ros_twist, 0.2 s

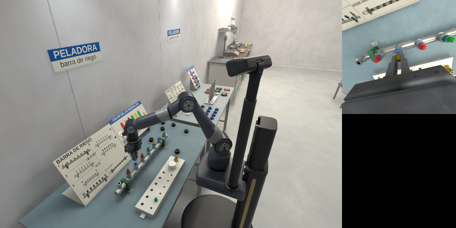R 516 287 155, 1 1 -100, 0 -100 -1, 12. Base. Camera -69 985 925, 38 -80 -47, -90 -43 -1

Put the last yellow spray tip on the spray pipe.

twist: {linear: {x: 0.002, y: 0.000, z: -0.015}, angular: {x: 0.00, y: 0.00, z: 0.00}}
gripper: {position: 0.008}
cmd_vel: {linear: {x: 0.000, y: 0.000}, angular: {z: 0.00}}
